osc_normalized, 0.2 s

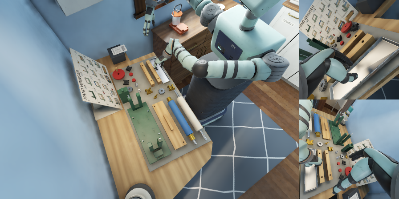R 450 -309 316, 0 0 -100, 77 64 0, 81, tips 13 -10 103, 18 89 104, 3 90 105. L 434 -222 51, 0 0 -100, -100 0 0, 24, tips 12 -21 104, 18 -57 105, 3 -58 106. Base. Camera 740 396 875, -14 -43 -89, -91 41 -6

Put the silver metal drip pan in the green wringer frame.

[0.000, 0.000, 0.000, 0.000, 0.000, 0.000, -1.00, 0.000, 0.000, 0.000, 0.000, 0.000, 0.000, 0.000, 0.000, 0.000, -0.004, 0.003, -0.071, 0.000, 0.000, 0.000, 0.41, 0.000, 0.000, 0.000, 0.000, 0.000, 0.000, 0.000, 0.000, 0.000, 0.000, 0.000, 0.000]
